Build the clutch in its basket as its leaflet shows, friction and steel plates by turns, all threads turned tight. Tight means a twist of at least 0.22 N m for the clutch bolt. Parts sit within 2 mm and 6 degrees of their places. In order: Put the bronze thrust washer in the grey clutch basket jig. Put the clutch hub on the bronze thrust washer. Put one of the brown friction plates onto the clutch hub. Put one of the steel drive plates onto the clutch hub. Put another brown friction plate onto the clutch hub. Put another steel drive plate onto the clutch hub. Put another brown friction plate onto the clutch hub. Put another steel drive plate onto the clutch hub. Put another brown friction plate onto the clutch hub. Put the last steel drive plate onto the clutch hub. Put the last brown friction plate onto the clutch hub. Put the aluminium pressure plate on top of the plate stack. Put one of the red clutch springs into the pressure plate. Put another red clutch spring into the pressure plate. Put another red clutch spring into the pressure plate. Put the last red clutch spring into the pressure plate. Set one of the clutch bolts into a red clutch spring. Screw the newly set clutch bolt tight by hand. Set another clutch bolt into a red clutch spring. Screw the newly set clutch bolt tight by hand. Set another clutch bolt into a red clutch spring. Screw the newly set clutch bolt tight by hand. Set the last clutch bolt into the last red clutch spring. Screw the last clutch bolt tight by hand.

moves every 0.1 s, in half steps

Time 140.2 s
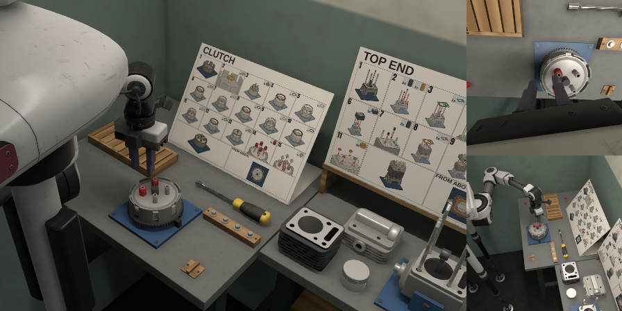C537 R456686480500600500593500463030e367633465

R399518538e428506419
R394524542e436514415
R394524542e445514419
R394524542e453510422
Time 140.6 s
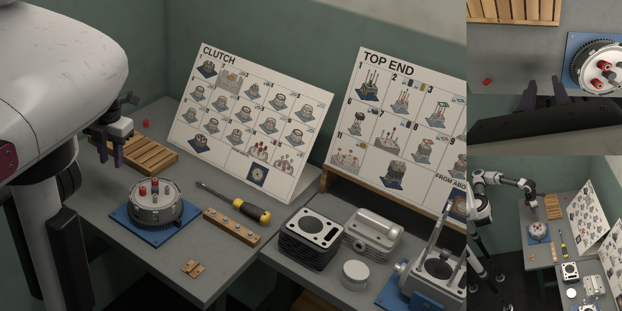C537 R438689487500600500593499463030e354635448

R392528541e461512428
R393524544e468506435
R394526542e477508446
R399526541e481504454
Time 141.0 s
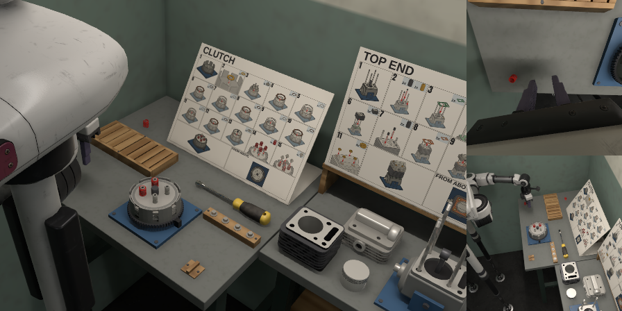C537 R413696496500600500593500463030e347637435

R407528537e485504462
R426530528
R449532520
R473526510
